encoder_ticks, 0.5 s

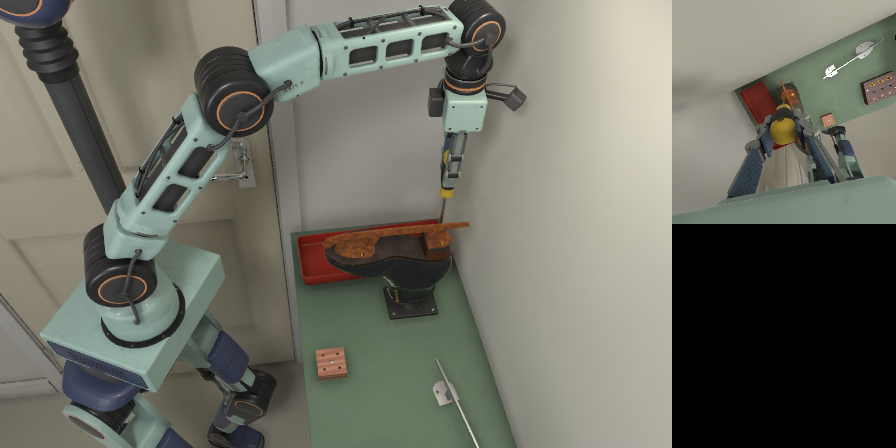R joints -39 33 0 57 -1 88 21, 485 366 1196, 3 1 -100, 32 -95 0, 32. Torso joints 389. Base. Camera 542 -382 1891, -22 61 -76, 94 34 0
1605,2428,2053,2698,2037,3048,2282,32,389,0,0,2048

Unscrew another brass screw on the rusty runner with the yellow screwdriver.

1678,2432,2188,2702,1962,3046,1607,0,388,0,0,2048
